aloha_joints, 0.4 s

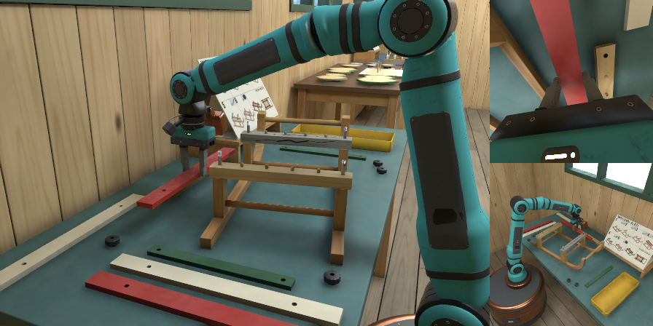R joints 16 10 102 0 68 80, 710 -181 90, 0 0 -100, 99 -10 0, 41. Camera 275 813 482, 27 -91 -33, -96 -28 0
[0.272, 0.169, 1.781, 0.001, 1.188, 1.403, 0.38]

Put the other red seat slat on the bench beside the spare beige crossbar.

[0.271, 0.212, 1.860, 0.002, 1.067, 1.415, 0.29]
